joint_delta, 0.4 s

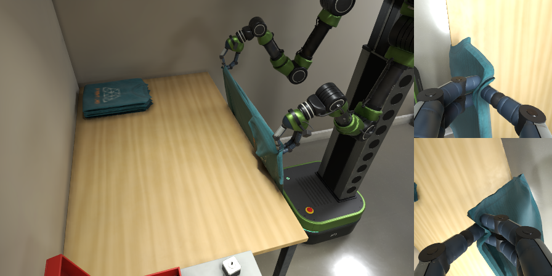R joints 7 14 129 -4 -84 -168, 584 -277 1058, 34 4 -94, -90 30 -32, 0, tips 0 -6 144, 12 4 147, -12 5 146. L joints 15 12 125 17 -79 161, 585 318 1026, 34 3 -94, 93 -15 33, 0, tips 0 4 144, 12 -10 146, -12 -10 146. Torso joints 609. Base. Camera 1063 988 1716, -22 -74 -64, -96 28 1

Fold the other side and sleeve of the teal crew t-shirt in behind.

R500500500500499500500t500531479i500473483m500475486 L501500500500500499500t500470479i500525487m500526486 B586508501
